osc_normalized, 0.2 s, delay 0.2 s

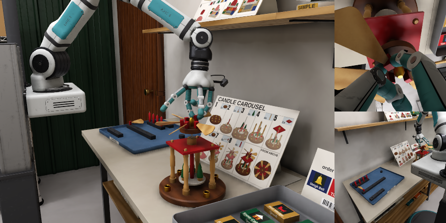R 481 -378 265, -16 -11 -98, -84 -51 19, 158, tips 0 27 96, 12 -3 146, 69 94 130, -69 95 129, -12 -3 146. Base. Camera -14 -1262 506, 39 89 -22, 91 -41 -2

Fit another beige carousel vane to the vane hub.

[-0.001, -0.002, -0.009, 0.000, 0.000, -0.007, -1.00, 0.000, 0.000, 0.000, 0.000, 0.000, 0.000, 0.000, 0.000, 0.000, 0.000, 0.000, 0.000, 0.000, 0.000, 0.000, 0.000, 0.000, 0.000]
